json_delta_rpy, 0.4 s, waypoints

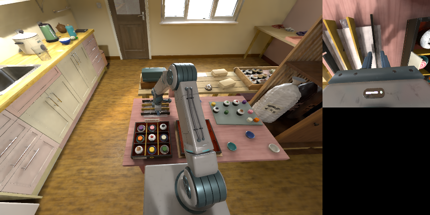R 595 140 838, 0 0 -100, -100 2 0, 24. Base. Camera 2 146 1570, 66 -4 -75, -5 -100 0

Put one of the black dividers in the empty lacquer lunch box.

{"arm": {"position": {"x": 0.5, "y": 0.2, "z": 0.3}, "grip": 0.00}, "base": {"forward": -0.1, "left": 0.0, "turn_left": 0.0}}
